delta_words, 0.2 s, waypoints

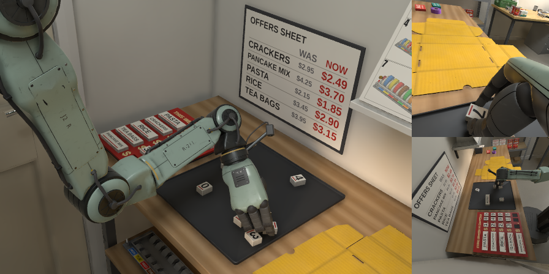R 163 747 807, 40 91 -2, 1 -3 -100, 12, tips 19 33 149, 21 76 150, 8 52 89, -13 48 79. Camera 775, 1 53 85, 100 -2 0

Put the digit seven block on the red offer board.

R up 14 close 3t500502500i500498499m500500498r500500498
